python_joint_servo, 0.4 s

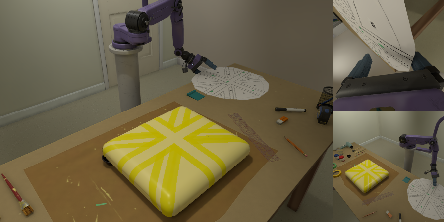R joints 27 -113 79 91 72 -54 -77, 315 364 11, 79 29 -54, -61 20 -77, 94. Camera 750 -937 607, -41 73 -54, 87 49 1
arm.servo_j([0.464, -1.965, 1.379, 1.597, 1.249, -0.935, -1.345])
arm.gripper.move(0.094)

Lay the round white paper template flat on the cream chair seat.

arm.servo_j([0.426, -1.938, 1.303, 1.699, 1.234, -1.025, -1.360])
